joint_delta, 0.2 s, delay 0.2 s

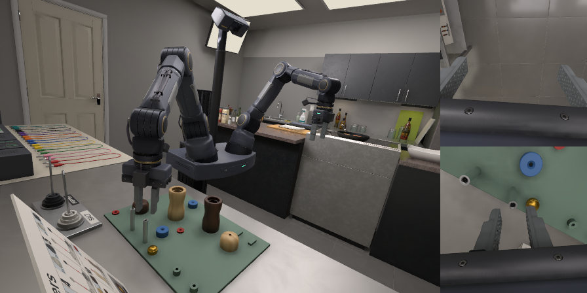R joints 41 28 -11 80 -9 58 6, 364 -593 976, 0 0 -100, 79 62 0, 29. L joints -14 24 1 84 -20 79 20, 483 167 1139, 0 0 -100, 0 100 0, 110. Torso joints 573. Base. Camera 837 -842 1291, -67 70 -25, 70 70 11

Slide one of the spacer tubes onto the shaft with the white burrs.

R511531499513505455496500 B500500500
